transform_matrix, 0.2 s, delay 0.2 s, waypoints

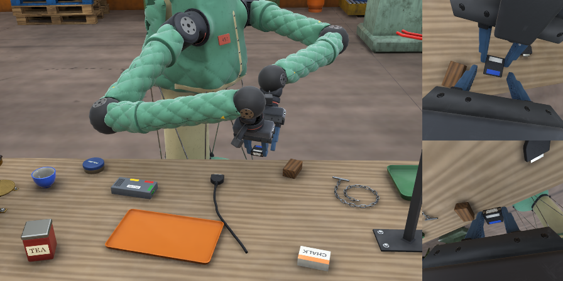R 665 -568 849, -11 39 -91, -96 -27 0, 39. L 655 -532 849, 15 -50 -85, -96 -27 -1, 66. Camera 1306 -1579 1506, -56 69 -46, 79 62 -3
right matrix: 0.252 -0.962 -0.110 0.665 -0.878 -0.275 0.391 -0.568 -0.406 -0.002 -0.914 0.849; gripper: 0.039
left matrix: 0.228 -0.962 0.149 0.655 -0.819 -0.272 -0.505 -0.532 0.526 -0.007 -0.850 0.849; gripper: 0.066

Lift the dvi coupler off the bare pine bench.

right matrix: 0.251 -0.962 -0.110 0.665 -0.879 -0.274 0.391 -0.568 -0.406 -0.002 -0.914 0.849; gripper: 0.027
left matrix: 0.232 -0.962 0.145 0.655 -0.816 -0.273 -0.509 -0.535 0.529 0.000 -0.849 0.845; gripper: 0.052
